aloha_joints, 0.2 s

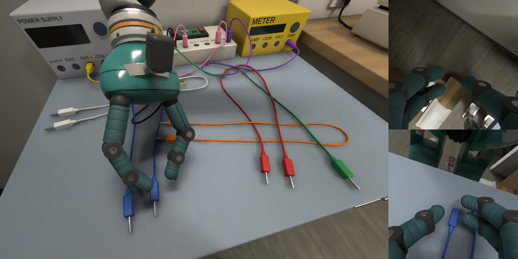R joints 92 24 -105 81 -38 75 124, 267 7 48, -74 7 -67, -20 93 32, 19, tips 0 -19 146, 12 17 147, -12 17 147. L joints 111 88 -104 108 -91 83 -18, 449 424 239, 13 31 -94, 53 -82 -20, 18, tips 0 18 146, 12 -18 147, -12 -17 147. Torso joints 485. Base. Head -15 52. Camera 181 -19 234, 59 -15 -79, -25 -97 0
[1.943, 1.538, -1.814, 1.884, -1.597, 1.448, -0.323, 0.15, 0.000, 0.018, 0.146, 0.012, -0.018, 0.147, -0.012, -0.017, 0.147, 1.612, 0.417, -1.835, 1.408, -0.665, 1.310, 2.159, 0.15, 0.000, -0.019, 0.146, 0.012, 0.017, 0.147, -0.012, 0.017, 0.147, 0.485, 0.000, 0.000, 0.000, -0.254, 0.913]

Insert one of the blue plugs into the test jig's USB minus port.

[1.944, 1.538, -1.814, 1.885, -1.597, 1.448, -0.322, 0.14, 0.000, 0.018, 0.146, 0.012, -0.018, 0.147, -0.012, -0.017, 0.147, 1.605, 0.398, -1.837, 1.386, -0.669, 1.315, 2.150, 0.15, 0.000, -0.019, 0.146, 0.012, 0.017, 0.147, -0.012, 0.017, 0.146, 0.485, 0.000, 0.000, 0.000, -0.251, 0.912]
